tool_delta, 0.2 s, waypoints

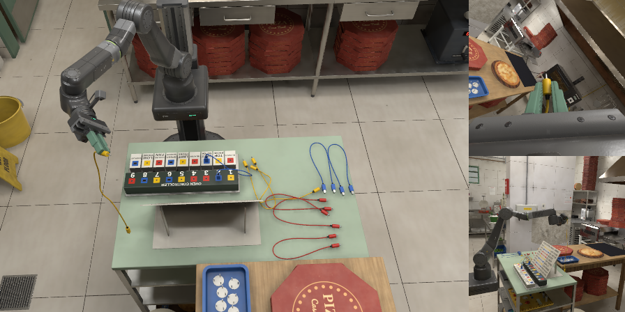R -377 944 698, 54 3 -84, -44 -84 -32, 14. Base. Camera 1536, -1 81 58, 100 1 0

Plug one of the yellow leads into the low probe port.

R500500500500500500486 B500500500
